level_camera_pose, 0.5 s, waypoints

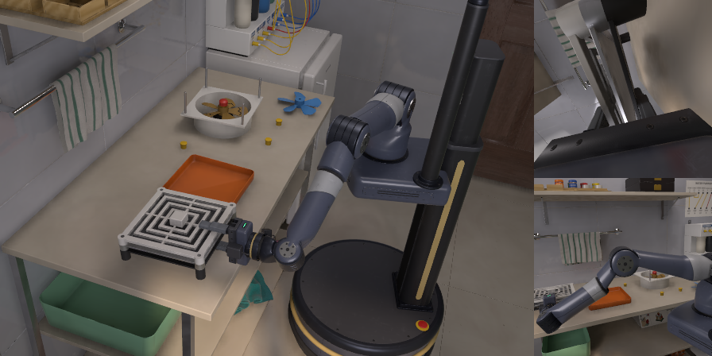R -87 982 1115, -94 5 34, 5 100 -1, 42. Base. Camera 1087, 4 58 81, 100 -7 0
R478746529406505534505600499042 B500500500

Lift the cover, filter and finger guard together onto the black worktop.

R478758529406503534504600500038
